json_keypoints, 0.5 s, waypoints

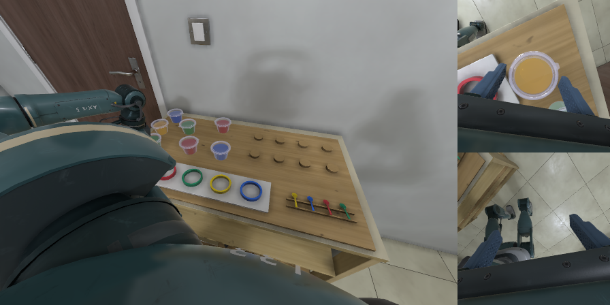R 281 -265 337, 0 0 -100, 0 -100 0, 110. L 147 575 62, -27 4 -96, 12 99 1, 85. Base. Head 45 43. Camera 88 59 463, 52 52 -68, 71 -71 0
{"right": {"points": [281.2, -265.3, 457.3, 281.3, -200.3, 337.3, 281.3, -330.3, 337.3]}, "left": {"points": [179.3, 570.0, 177.3, 153.6, 626.9, 62.0, 140.5, 522.3, 61.5]}, "base": [0.0, 0.0, 0.000], "head": [0.786, 0.751]}

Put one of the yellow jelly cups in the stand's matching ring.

{"right": {"points": [280.7, -264.4, 457.4, 280.9, -199.5, 337.4, 280.9, -329.5, 337.5]}, "left": {"points": [179.7, 570.0, 177.1, 153.5, 625.4, 62.0, 140.7, 523.8, 61.5]}}
